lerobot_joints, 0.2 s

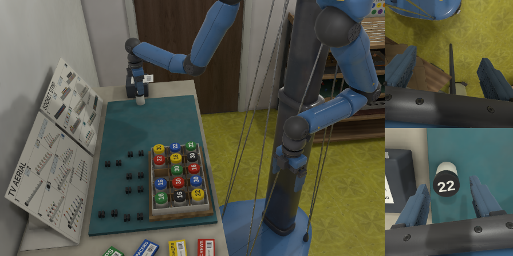R joints 66 19 81 0 -100 -49, 272 -645 104, 0 1 -100, 29 96 1, 62. L joints -3 -45 138 0 -93 0, 169 210 117, 0 0 -100, 5 100 0, 94. Torso joints 831. Base. Camera 924 743 1042, -45 -65 -62, -81 59 -3
{"right_j1.pos": 65.9, "right_j2.pos": 18.6, "right_j3.pos": 80.8, "right_j4.pos": 0.2, "right_j5.pos": -99.6, "right_j6.pos": -49.0, "right_grip.pos": 66, "left_j1.pos": -2.9, "left_j2.pos": -44.7, "left_j3.pos": 137.6, "left_j4.pos": 0.1, "left_j5.pos": -93.1, "left_j6.pos": -0.1, "left_grip.pos": 100, "t1.pos": 830.7, "forward.pos": 0.0, "left.pos": 0.0, "turn_left.pos": 0.0}

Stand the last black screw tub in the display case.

{"right_j1.pos": 66.3, "right_j2.pos": 19.5, "right_j3.pos": 79.5, "right_j4.pos": 0.2, "right_j5.pos": -99.4, "right_j6.pos": -48.3, "right_grip.pos": 66, "left_j1.pos": -2.8, "left_j2.pos": -44.7, "left_j3.pos": 137.6, "left_j4.pos": 0.1, "left_j5.pos": -93.2, "left_j6.pos": -0.2, "left_grip.pos": 100, "t1.pos": 830.7, "forward.pos": -0.1, "left.pos": 0.0, "turn_left.pos": 0.0}
